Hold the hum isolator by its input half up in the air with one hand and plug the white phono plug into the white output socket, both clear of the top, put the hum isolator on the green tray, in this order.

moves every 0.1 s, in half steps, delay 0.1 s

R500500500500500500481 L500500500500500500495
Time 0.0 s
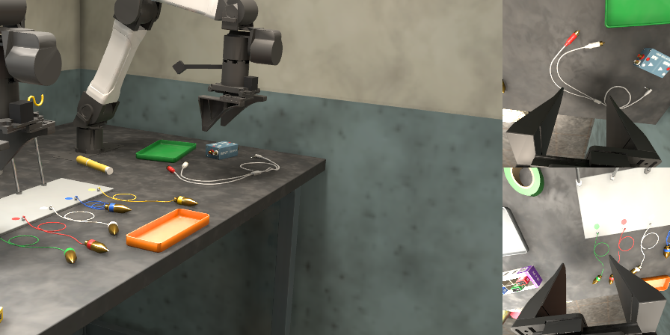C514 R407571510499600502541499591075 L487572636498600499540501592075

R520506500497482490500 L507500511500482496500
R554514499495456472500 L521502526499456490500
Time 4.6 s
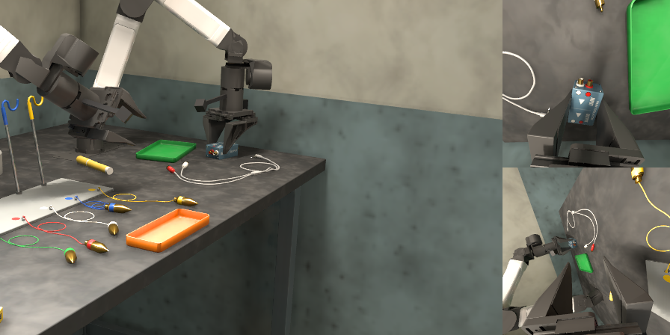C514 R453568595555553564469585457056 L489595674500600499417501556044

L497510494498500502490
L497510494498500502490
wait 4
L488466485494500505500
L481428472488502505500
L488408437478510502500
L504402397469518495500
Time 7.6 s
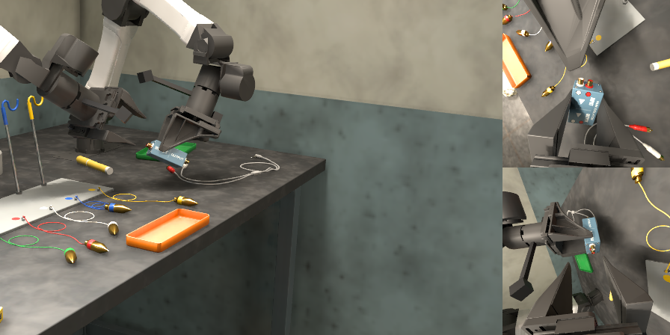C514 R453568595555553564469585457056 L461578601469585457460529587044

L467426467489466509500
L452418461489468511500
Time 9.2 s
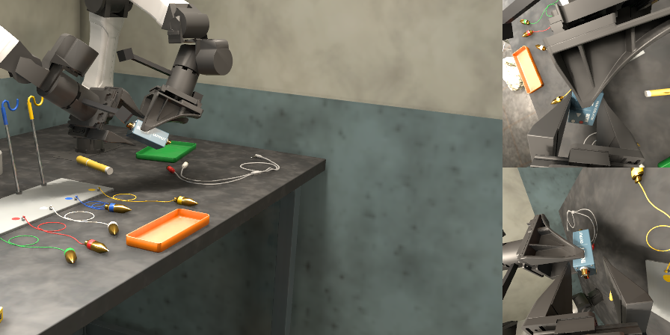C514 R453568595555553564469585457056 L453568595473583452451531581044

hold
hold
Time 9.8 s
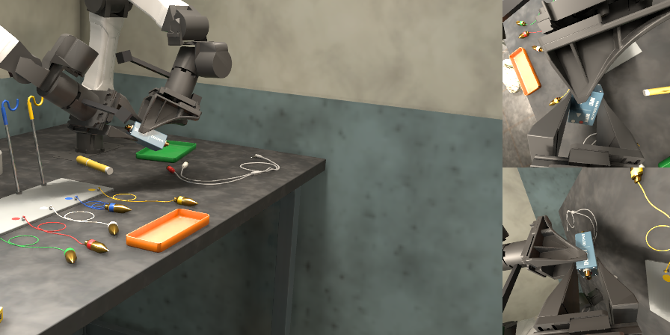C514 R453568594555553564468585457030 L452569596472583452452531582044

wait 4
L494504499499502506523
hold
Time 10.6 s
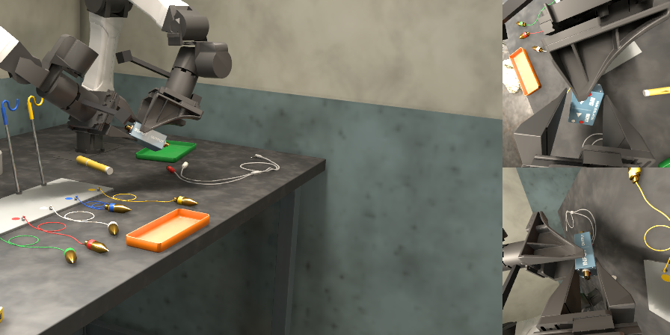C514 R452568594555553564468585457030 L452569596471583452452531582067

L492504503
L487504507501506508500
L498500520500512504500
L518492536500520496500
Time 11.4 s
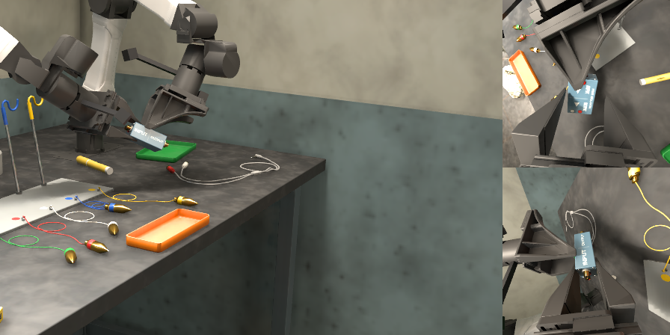C514 R452568594555553564468584457030 L456568601471584454462534586067

L510546616514596444500
L505544612517604446500
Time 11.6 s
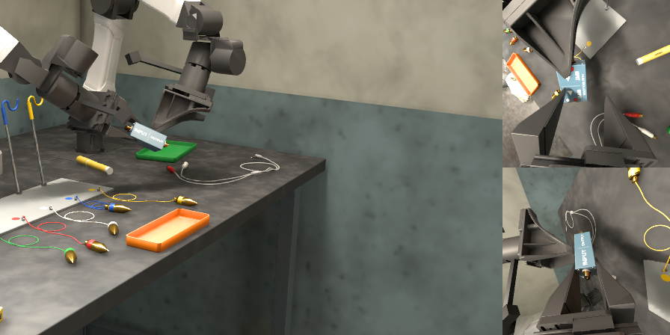C514 R452568594555553564468584457030 L458570607475588460481536591067

L503540612519608450500
L509532612519612454500
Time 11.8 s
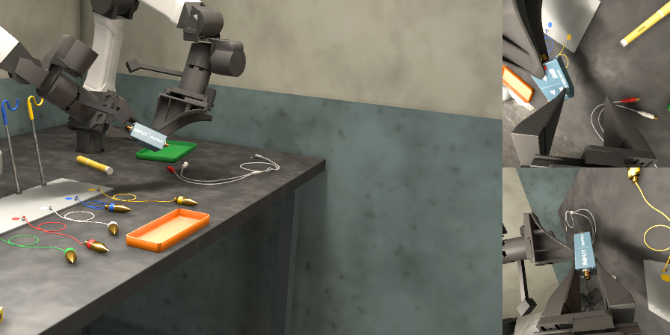C514 R452568594555553564468584457030 L459573613478592467504535594067

L517526609520612458500
L521522606522614464500
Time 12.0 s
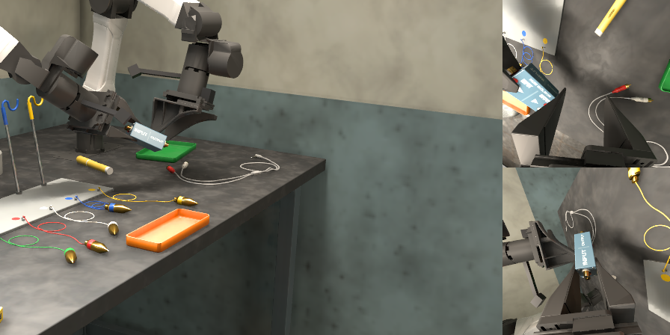C514 R452568594555553564468584457030 L459576620481595476529529591067

L524516602525616467500
L528510600525616473500
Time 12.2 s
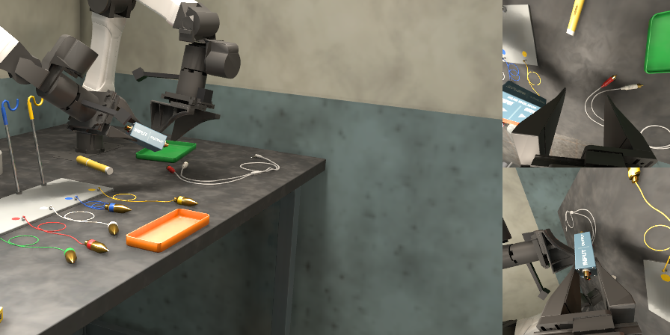C514 R452568594555553564468584457030 L460578626485597484552522583067

L534504595528616477500
L537498589528616481500
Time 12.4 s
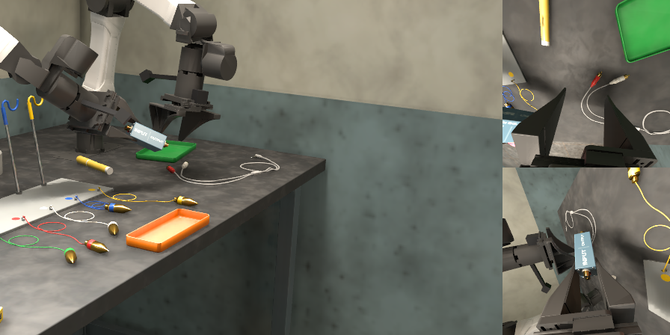C514 R452568594555553564468584457030 L462580632488599492571514569067

L542496580531612485500
L545494570529608487500
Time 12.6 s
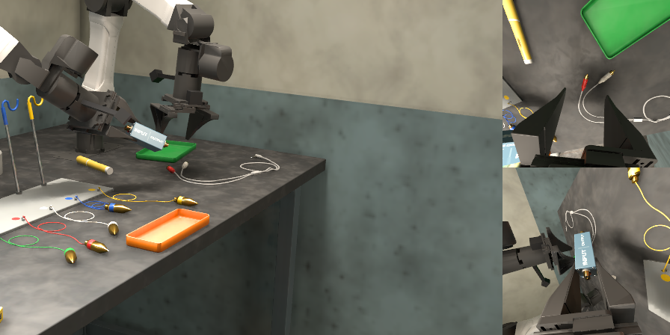C514 R452569594555553564468584457030 L464580638492600500586507550067

L548498557527598487500
L547506544523586490500
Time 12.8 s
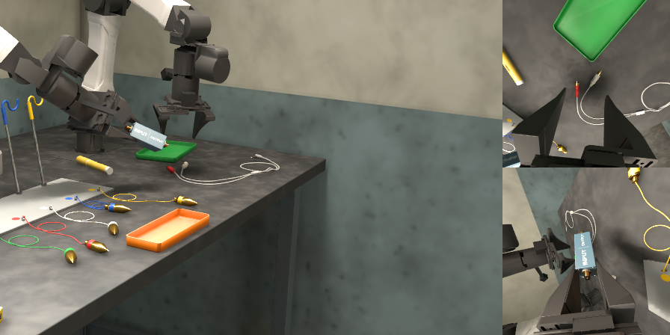C514 R452569594555553564468584457030 L467580643495600508596502529067

L535522531517566492500
L522544516514542497500
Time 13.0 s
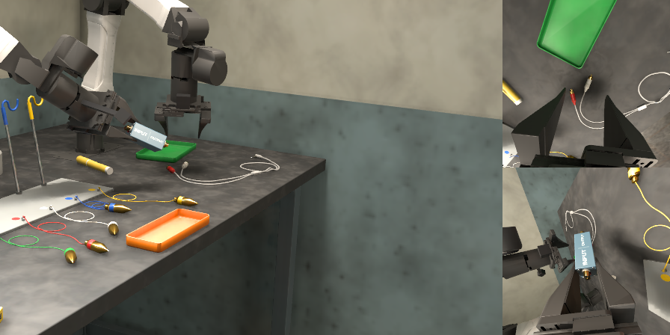C514 R452569594555553564468584457030 L469581647499599514600500510067

L505552512508522501500
L495548509508508503500
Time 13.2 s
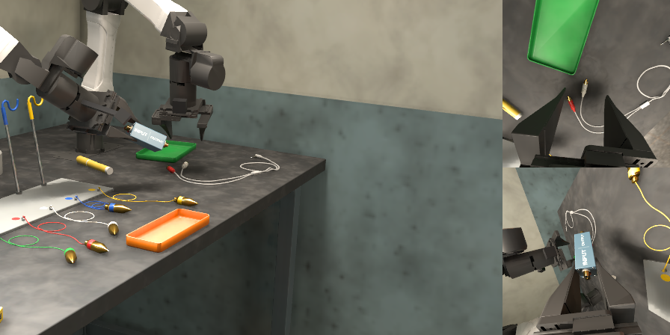C514 R452569594555553564468584457030 L470583649501598518600499497067

L491536507507504505500
hold
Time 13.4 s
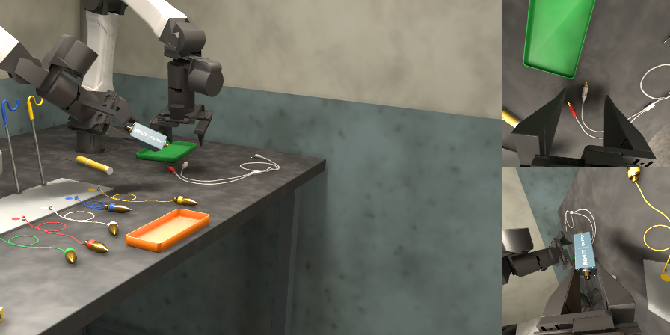C514 R452569594555554564468584457030 L470586650501598519600500494067

hold
L498510502
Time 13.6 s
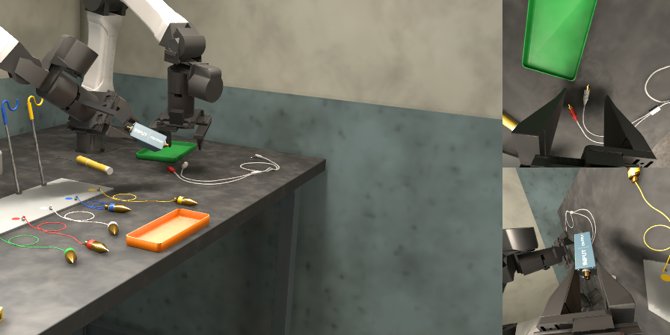C514 R452569594555554564468584457030 L469588650500598520600502495067

hold
L499520490498498500466
L503540468487490495500
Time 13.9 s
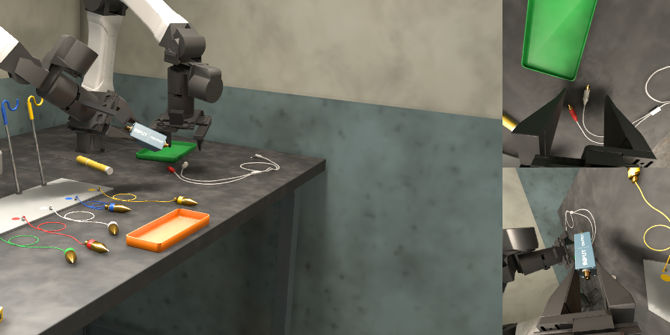C514 R452569594555554564468584457030 L469588650500598520600501494067

L504556457483488496500
L500564462488490497500
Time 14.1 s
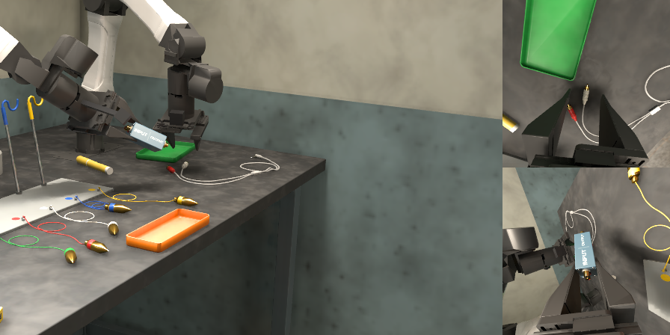C514 R452569594555554564468584457030 L470589649501598519600500495042

L494562477492494501500
L487552493498496504500
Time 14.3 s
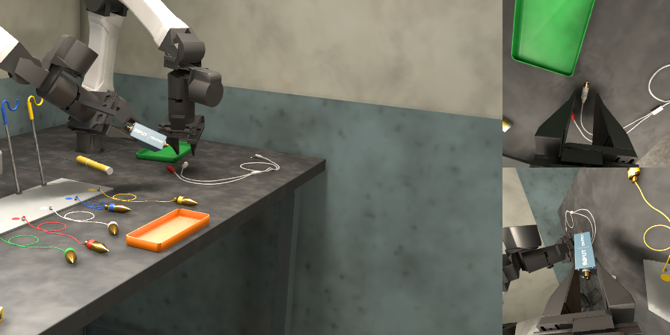C514 R452569594555554564468584457030 L470592647501599516600499498033

L484538502501498506500
L486526501
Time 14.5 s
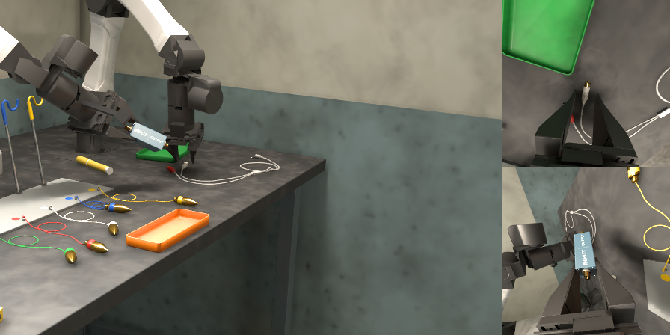C514 R452569594555554564468584457030 L470596646501599515600499498033

hold
hold
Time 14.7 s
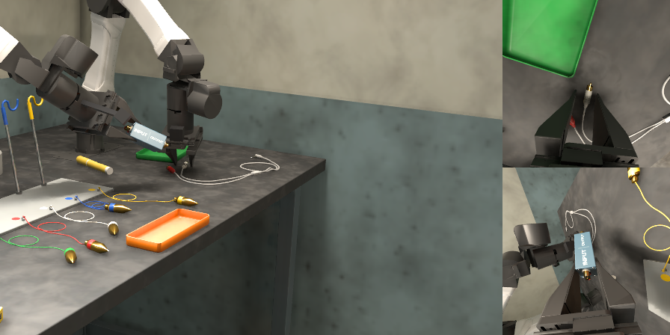C514 R452569594555554564468584457030 L469598646500599516600500499033

L490514499
hold
hold
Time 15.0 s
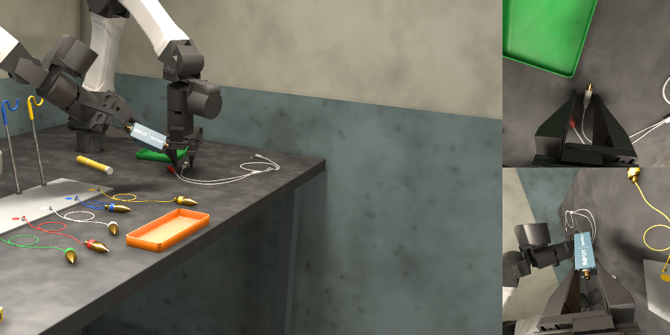C514 R452569594555554564468584457030 L469598646500599515600500499033

L490512499501498506466
hold
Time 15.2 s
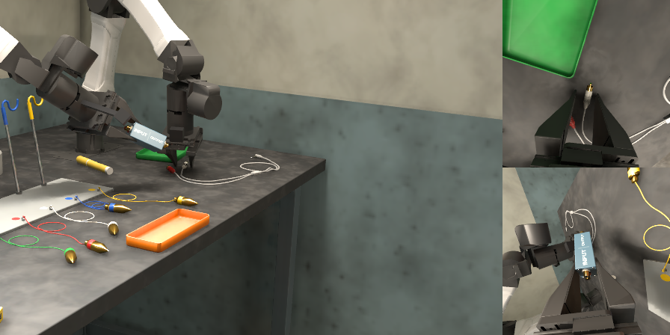C514 R452569594555554564468584457030 L469598646500599515600500499033

hold
hold
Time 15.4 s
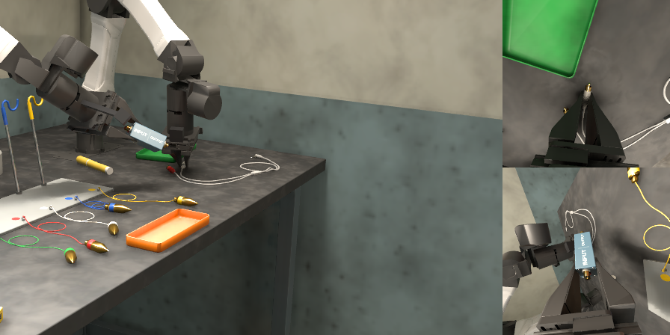C514 R452569594555554564468584457030 L469598646500599515600500499010

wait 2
L481476494497488506500
L473446487489472511500
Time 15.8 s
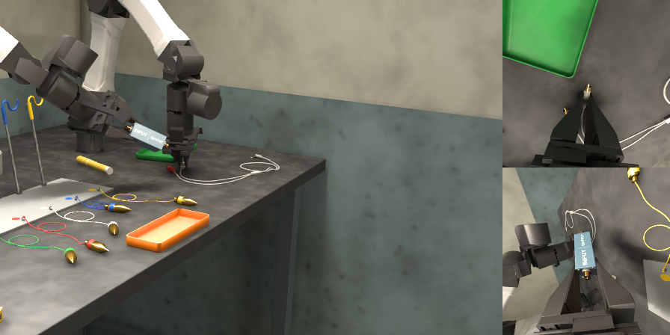C514 R452569594555554564468584457030 L469598646500599515600500499009

L466444463480446516500
L471452435470420517500
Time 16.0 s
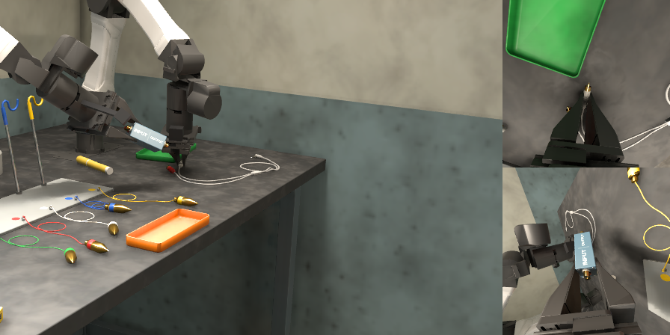C514 R452569594555554564468584457030 L467596646496599515600503503009

L477472414462402520500
L480490404458390526500
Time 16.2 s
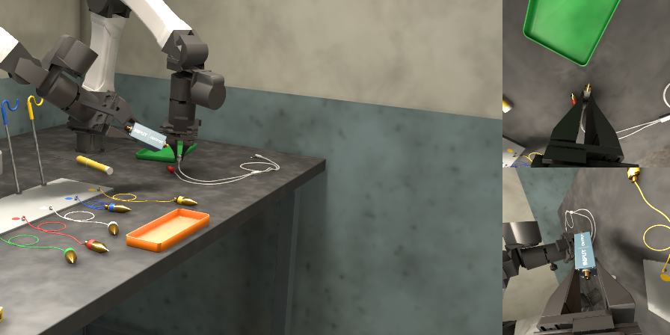C514 R452569594555554564468584457030 L467592642493600507598506518009

L482502399461386536500
L483506395464384544500
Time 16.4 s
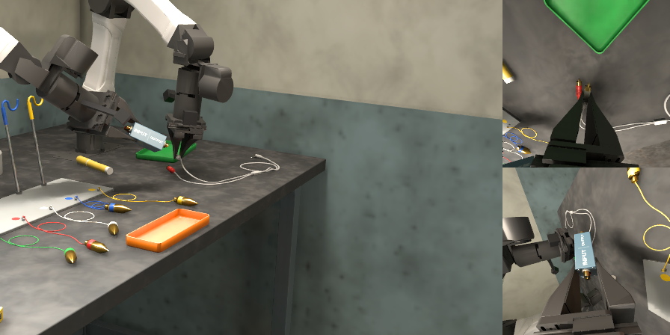C514 R452569594555554564468584457030 L466591636489599495591512540009

L491500392467386550500
L501492391467388552500
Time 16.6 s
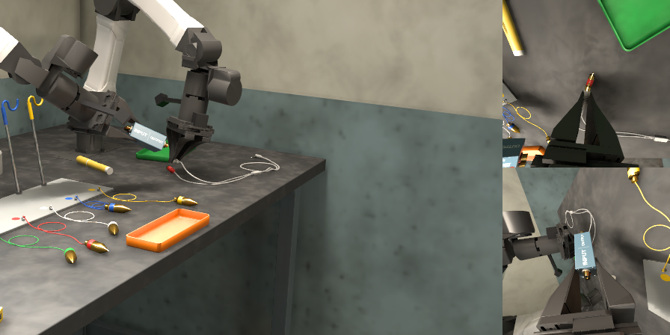C514 R452569594555554564468584457030 L465592630482597484577524559009

L513480392469390555500
L523470393470392561500
